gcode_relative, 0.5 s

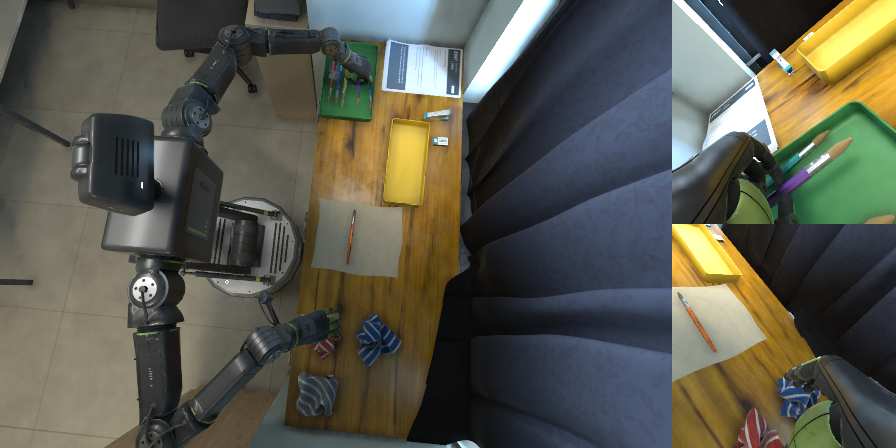R 410 -268 952, -1 0 -100, 94 34 -1, 96, tips 15 -12 123, 21 106 124, 4 106 125, -13 107 122, -28 104 102. L 490 577 788, 0 1 -100, -100 0 0, 1, tips 18 -34 106, 19 -57 107, 6 -44 65, -10 -42 58, -22 -41 52. Base. Camera 467 -190 1922, -2 20 -98, 100 8 0

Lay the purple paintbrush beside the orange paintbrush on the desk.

T2 G91 G1 X0.1 Y0.6 Z9.0 A0.0 B0.0 C0.0 S0.0
